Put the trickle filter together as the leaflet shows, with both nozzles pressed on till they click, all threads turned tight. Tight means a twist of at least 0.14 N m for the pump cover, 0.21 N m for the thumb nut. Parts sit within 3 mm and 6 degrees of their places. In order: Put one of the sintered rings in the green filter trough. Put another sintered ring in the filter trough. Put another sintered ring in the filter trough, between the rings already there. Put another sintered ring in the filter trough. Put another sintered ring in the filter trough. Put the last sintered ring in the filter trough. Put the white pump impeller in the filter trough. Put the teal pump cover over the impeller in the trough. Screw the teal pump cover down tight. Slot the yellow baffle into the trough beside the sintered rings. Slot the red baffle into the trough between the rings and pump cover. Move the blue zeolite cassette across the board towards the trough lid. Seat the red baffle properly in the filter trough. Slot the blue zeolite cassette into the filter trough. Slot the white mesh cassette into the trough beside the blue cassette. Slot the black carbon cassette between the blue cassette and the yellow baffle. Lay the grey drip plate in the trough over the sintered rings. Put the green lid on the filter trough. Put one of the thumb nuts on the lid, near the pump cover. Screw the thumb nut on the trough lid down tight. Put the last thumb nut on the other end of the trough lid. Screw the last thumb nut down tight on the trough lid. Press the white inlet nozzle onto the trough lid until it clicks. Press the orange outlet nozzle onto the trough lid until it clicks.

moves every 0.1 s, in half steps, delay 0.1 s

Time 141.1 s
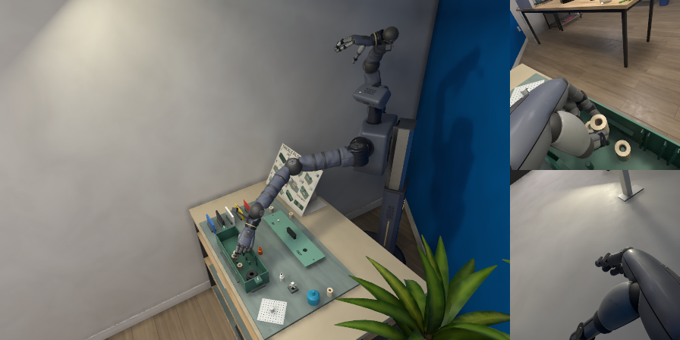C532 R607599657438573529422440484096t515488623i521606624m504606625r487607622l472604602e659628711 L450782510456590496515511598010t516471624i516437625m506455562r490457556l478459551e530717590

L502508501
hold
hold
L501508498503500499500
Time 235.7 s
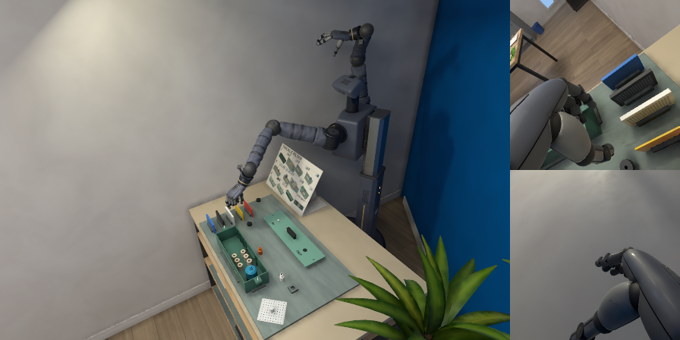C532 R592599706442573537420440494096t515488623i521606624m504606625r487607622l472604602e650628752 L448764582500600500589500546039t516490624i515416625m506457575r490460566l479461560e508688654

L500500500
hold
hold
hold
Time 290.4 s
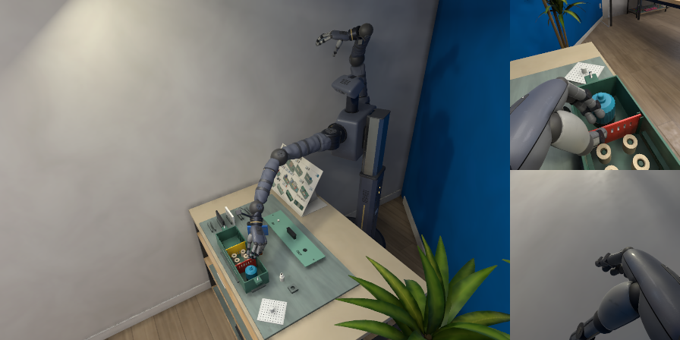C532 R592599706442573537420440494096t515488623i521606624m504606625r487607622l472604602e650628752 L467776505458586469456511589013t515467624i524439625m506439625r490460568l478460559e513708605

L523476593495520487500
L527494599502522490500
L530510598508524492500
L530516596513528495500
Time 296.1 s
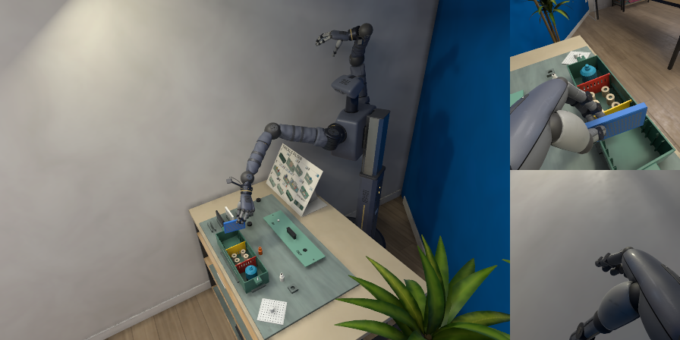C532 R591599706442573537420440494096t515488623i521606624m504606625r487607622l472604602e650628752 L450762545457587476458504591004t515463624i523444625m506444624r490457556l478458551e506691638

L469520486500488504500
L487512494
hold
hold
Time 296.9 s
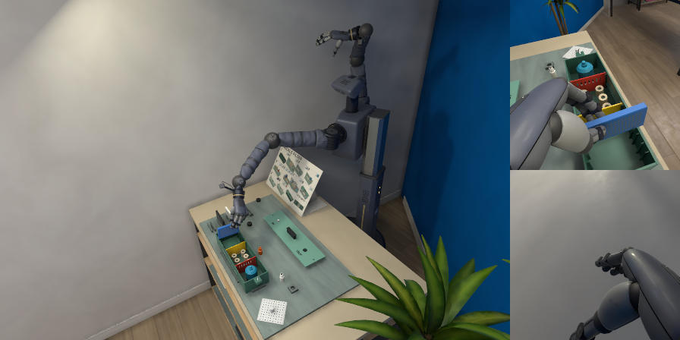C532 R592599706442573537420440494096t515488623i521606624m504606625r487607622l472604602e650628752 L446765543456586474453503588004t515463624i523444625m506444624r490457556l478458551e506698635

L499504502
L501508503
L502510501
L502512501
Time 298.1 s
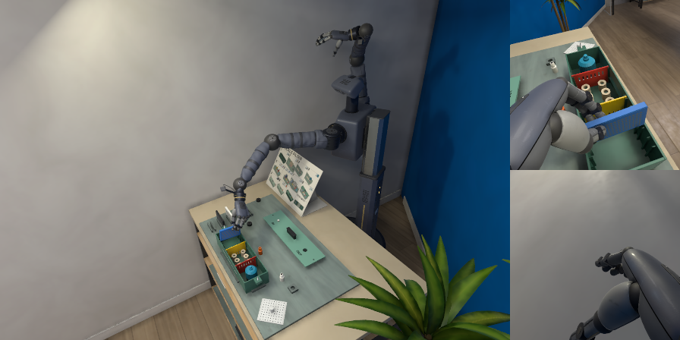C532 R592599706442573537420440494096t515488623i521606624m504606625r487607622l472604602e650628752 L447771544459588474452503588004t515463624i523444625m506444624r490457556l478458551e505701635

L494516498504500491500
L496510498
hold
hold
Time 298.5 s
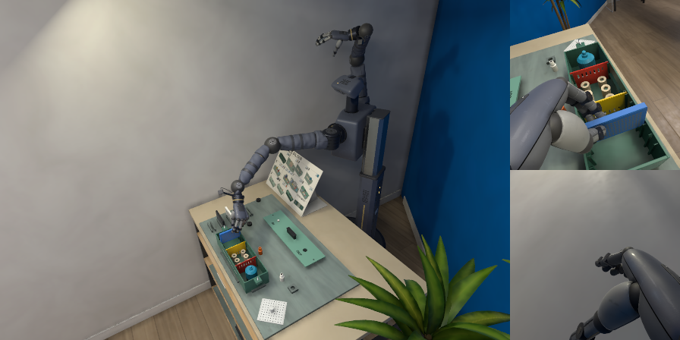C532 R591599706442573537420440494096t515488623i521606624m504606625r487607622l472604602e650628752 L446774543463590476452504588004t515463624i523444625m506444624r490457556l478458551e505704632

hold
hold
L498510499501500498500
L496524498502500496500t502475489
L496536498
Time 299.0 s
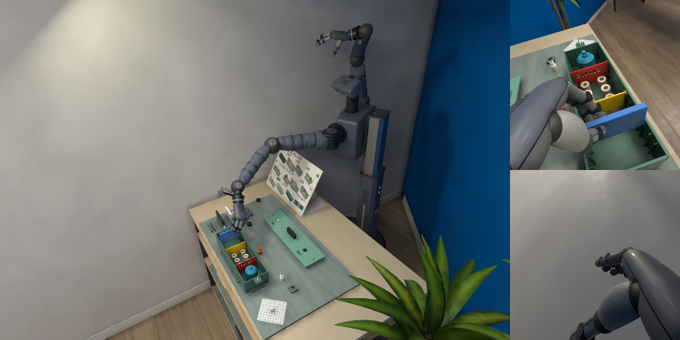C532 R592599706442573537420440494096t515488623i521606624m504606625r487607622l472604602e650628752 L446774544463590476453504588004t515463624i523444625m506444624r490457556l478458551e506704631

L498542499
L500542500
L500538500
L500522500
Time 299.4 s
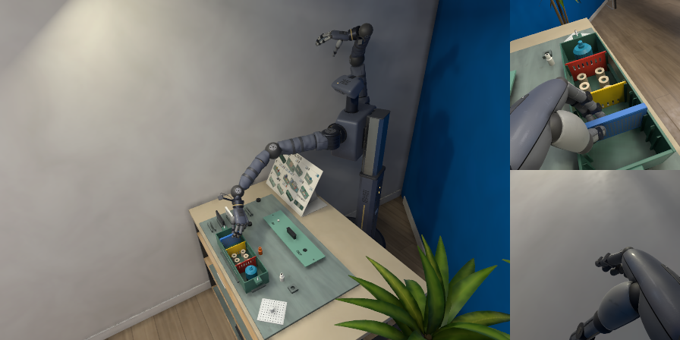C532 R592599706442573537420440494096t515488623i521606624m504606625r487607622l472604602e650628752 L446783543464590477453504588004t515463623i523444625m506444624r490457556l478458551e506711629

L500508500502500501500
hold
hold
Lt502481493i498510497m499509496
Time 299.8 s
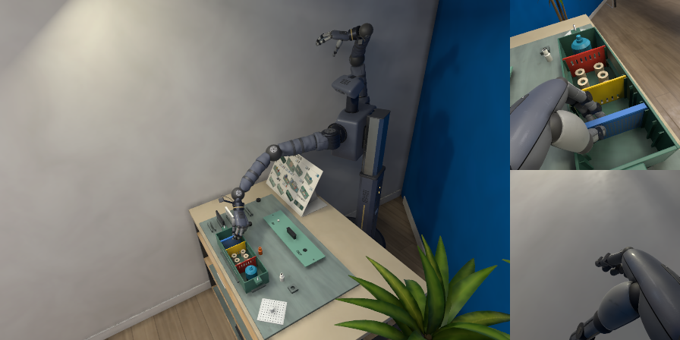C532 R592599706442573537420440494096t515488623i521606624m504606625r487607622l472604602e650628752 L446786543464590477453503588004t515463623i523444625m506444624r490457556l478458551e506714627

L500500500t500493498i499503499m500503499
Lt500501500i500499500m500499500
Lt500502500i500498500m500498500
L500488500t500502500i500498500m500498500
L499470502
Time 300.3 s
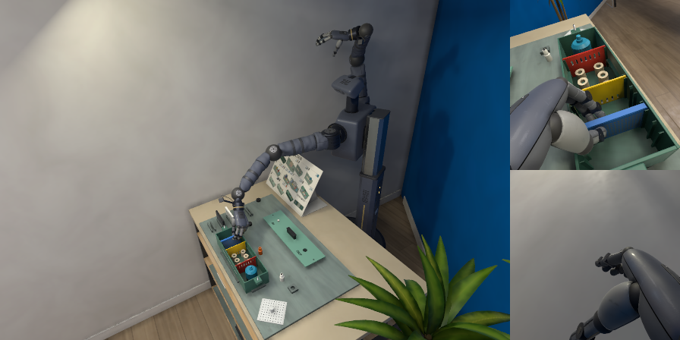C532 R592599706442573537420440494096t515488623i521606624m504606625r487607622l472604602e650628752 L446786543464590477453503588009t514466624i523442625m506442625r490457556l478458551e506713628

L499454506495502502500
L500446515488506502500t500501500i500499500m500499500r500502502l500501502
L497452538477524499500i500498500m500498500r500501504l500501503
L492466560469542495500t500504500i500495500m500495500r500502507l501502505
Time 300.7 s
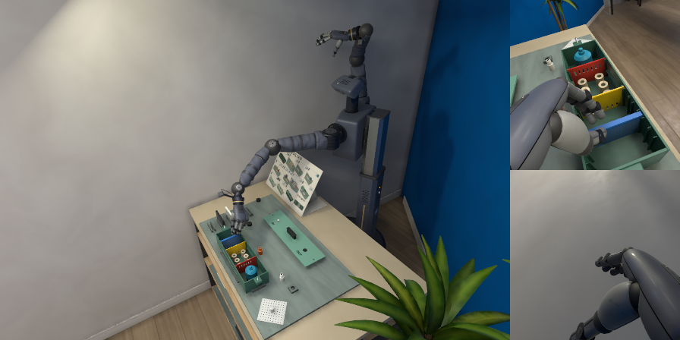C532 R592599706442573537420440494096t515488623i521606624m504606625r487607622l472604602e650628752 L445775547462588473460511591012t514467624i523440625m506440625r490458558l478459553e505706638

L489484570468556493500t501504500l500501503
L491496566471562492500i500496500r500500504l501502503
L493506560477564492500r500500502l501501503
L492510558483566493500m500499500r500500502
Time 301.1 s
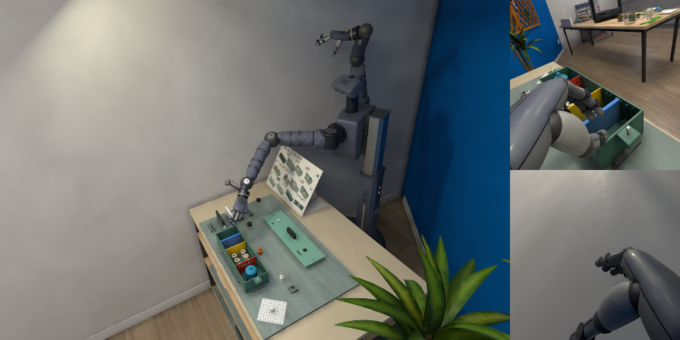C532 R592599707442573537420440494096t515488623i521606624m504606625r487607622l472604602e650628752 L443773559455585472497530595020t515470624i523436625m507436625r490459563l478461557e506706653

L491512557492570492500l500500502
L489512556500572491500r500501501
L488512554512572488500r500501501
L488512554523570482500
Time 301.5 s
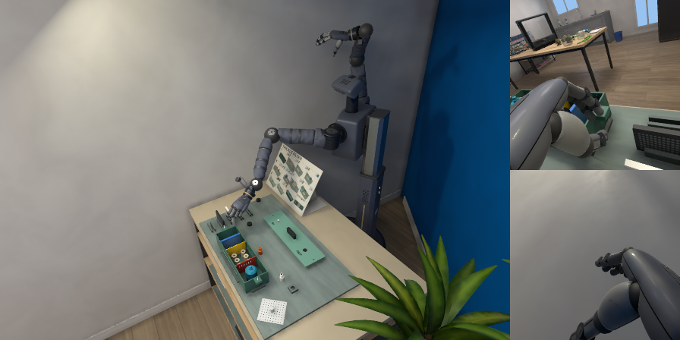C532 R592599706442573537420440494096t515488623i521606624m504606625r487607622l472604602e650628752 L441776574452588497551530580021t515470624i523435625m507435625r490460566l478461559e506696650

L488510547529562478500
L486508537528552475500e516452393
L485504530525546474500e506498437
L485504529518540469500e497526472
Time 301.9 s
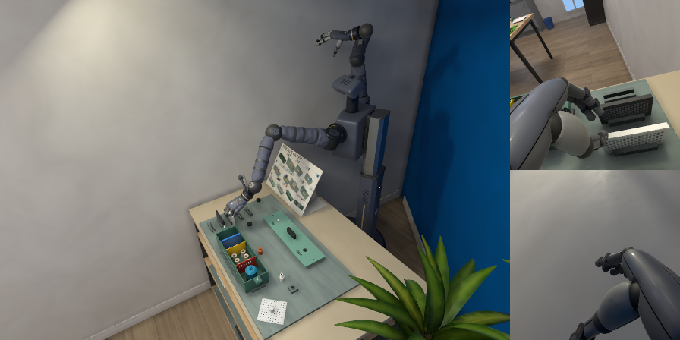C532 R592599706442573537420440494096t515488623i521606624m504606625r487607622l472604602e650628752 L439778583470591528580508559021t515471624i523435625m507435625r490460566l478461559e508685632

L487508529512536462500e492542488
L493506521505526467500e493536495
L499502508501512483500e495520496
L502500501e499504497
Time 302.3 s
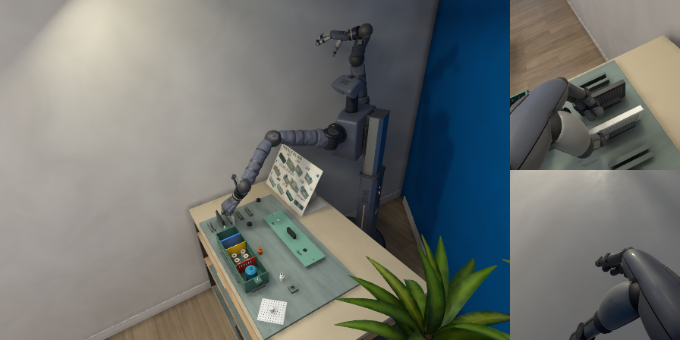C532 R591599706442573537420440494096t515488623i521606624m504606625r487607622l472604602e650628752 L438779589500592538591484539021t515471624i523435625m507435625r490460566l478461559e507692629

hold
hold
L499506502
L497518501500498500500
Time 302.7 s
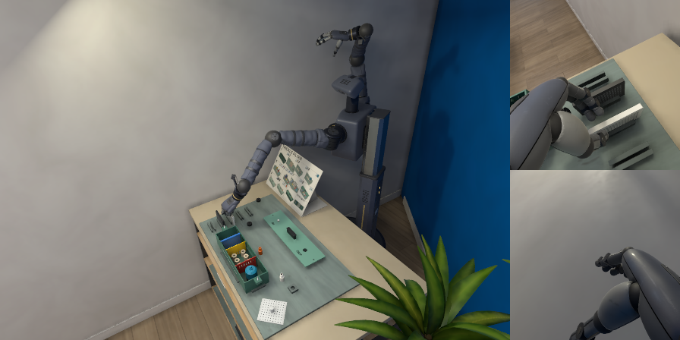C532 R592599706442573537420440494096t515488623i521606624m504606625r487607622l472604602e650628752 L438780589500592538591484539021t515471624i523435625m507435625r490460566l478461559e507692628

L498526499
L500526500
L500524500
L500522500
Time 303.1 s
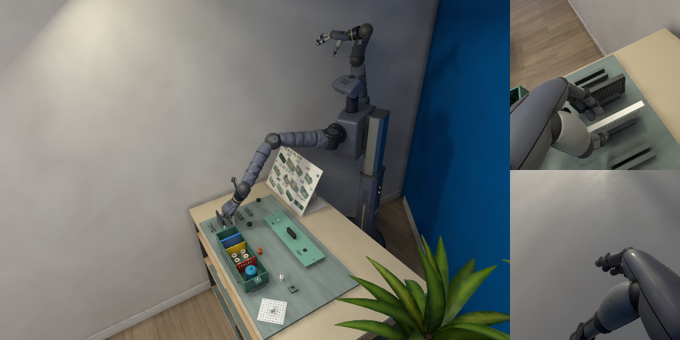C532 R592599706442573537420440494096t515488623i521606624m504606625r487607622l472604602e650628752 L438784589500592538590484540021t515471624i523435625m507435625r490460566l478461559e507695628

L500514500
L500506500
hold
Lt500501500i500501500
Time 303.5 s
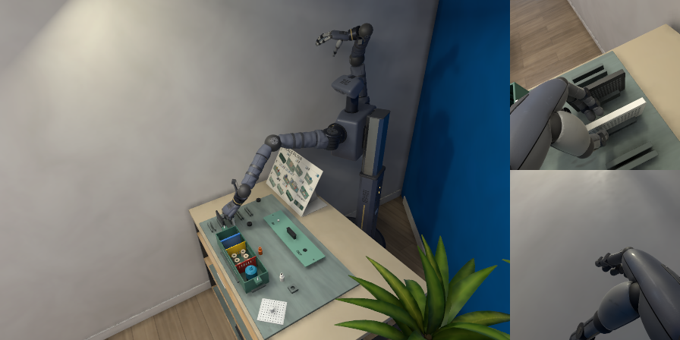C532 R592599706442573537420440494096t515488623i521606624m504606625r487607622l472604602e650628752 L438787589500592538590484540021t515471624i523435625m507435625r490460566l478461559e506698627

Lt500497500i500505500m500504500
hold
Lt500497501i500505500m500504500
Lt500497501i500505500m500505500
Lt500497500i500505500
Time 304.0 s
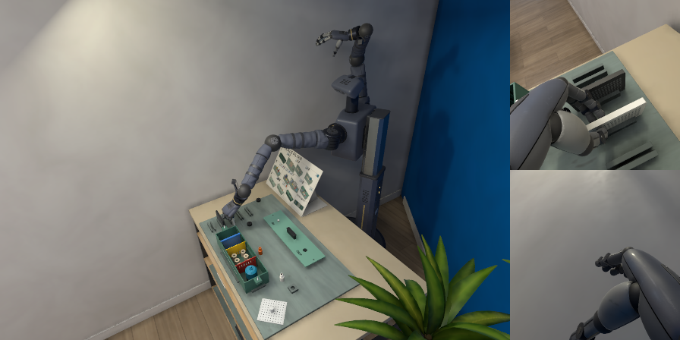C532 R592599706442573537420440494096t515488623i521606624m504606625r487607622l472604602e650628752 L438787589500592538590484540013t515468624i523440625m507439625r490460566l478461559e506698627

Lt500495500i500505500m500505500
Lt500499500i500501500m500505500
Li500502500m500501500
Lt501487496i499507498m499504498r500500499l501500499
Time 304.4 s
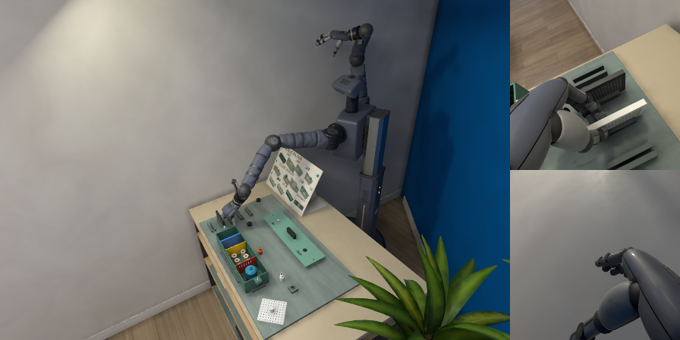C532 R592599706442573537420440494096t515488623i521606624m504606625r487607622l472604602e650628752 L438787589500592538590484540008t515467625i524444626m507444626r490460566l478461559e506698627

Lt502476491i498512495m499508495r500500497l501500497
Lt503470487i497514493m499512493
Li497514493r500500497l501500497
L502490501i496515494m499513494r500500497l501500498
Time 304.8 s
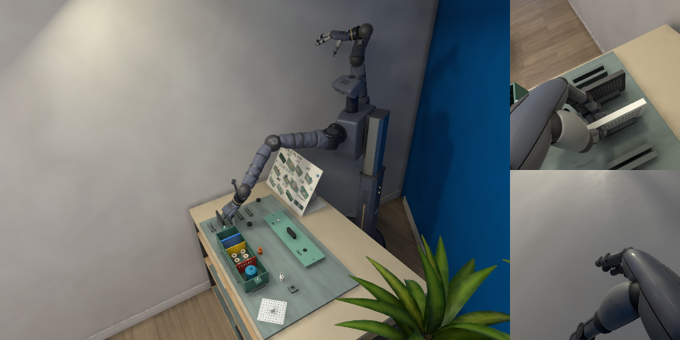C532 R591599706442573537420440494096t515488623i521606624m504606625r487607622l472604602e650628752 L438787589500592538590484540005t516464624i524445625m506444625r490460563l479461557e506698627

L502476501l500500498
L501468503i497516494r500500497l500500498
L502468501
L502476501r500499497l500499498
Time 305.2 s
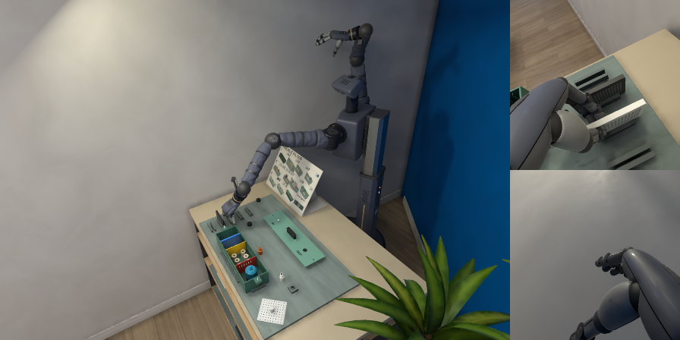C532 R591599706442573537420440494096t515488623i521606624m504606625r487607622l472604602e650628752 L438783589499592538590484540005t515464624i524445626m507445625r490460560l479461554e507695628

hold
L500498500
Lm498514492r499499499l500499499
hold
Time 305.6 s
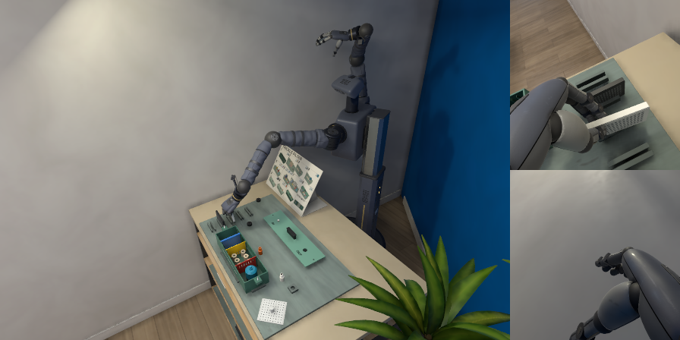C532 R592599706442573537420440494096t515488623i521606624m504606625r487607622l472604602e650628752 L438780589500592538590484540004t515464624i525445626m507444626r490459558l479460552e507694629

L502484494500494500500e504484502
L504462486499484502500i495515493r500499499l500499499e505468509
L507450473497466503500e505460524
L509450458497446503500e505464535
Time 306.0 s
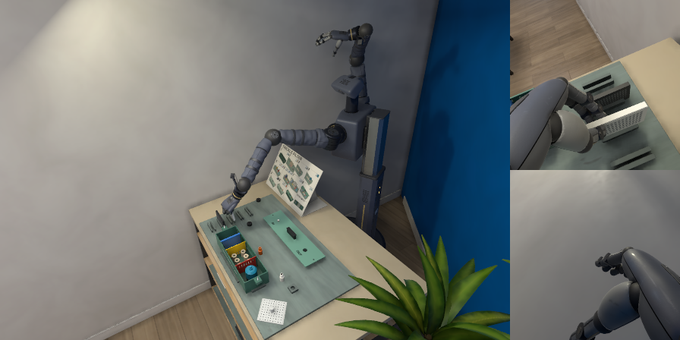C532 R591599706442573537420440494096t515488623i521606624m504606625r487607622l472604602e650628752 L438776587496593538587485547004t515464624i524445626m504444625r490458557l478458551e507690630

L511456450498434504500
L510464448498432504500
L510470448497430503500
L509474449496430505500
